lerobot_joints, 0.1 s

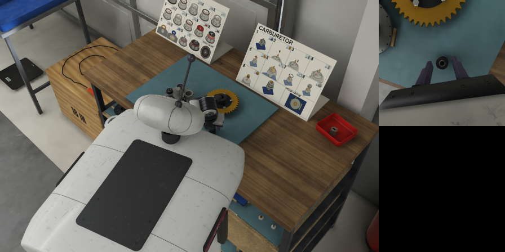R joints -80 89 86 136 107 86 112, 647 89 50, 35 8 -94, 22 -98 0, 46. Torso joints 638. Base. Camera -473 -418 1447, 58 32 -75, 44 -90 -4
{"j1.pos": -80.0, "j2.pos": 88.9, "j3.pos": 85.9, "j4.pos": 135.5, "j5.pos": 107.1, "j6.pos": 85.8, "j7.pos": 111.9, "grip.pos": 42, "t1.pos": 638.5, "forward.pos": 0.0, "left.pos": 0.0, "turn_left.pos": 0.0}

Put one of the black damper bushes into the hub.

{"j1.pos": -80.1, "j2.pos": 88.6, "j3.pos": 86.8, "j4.pos": 135.7, "j5.pos": 108.0, "j6.pos": 85.4, "j7.pos": 111.7, "grip.pos": 42, "t1.pos": 638.5, "forward.pos": -0.1, "left.pos": 0.2, "turn_left.pos": 0.0}
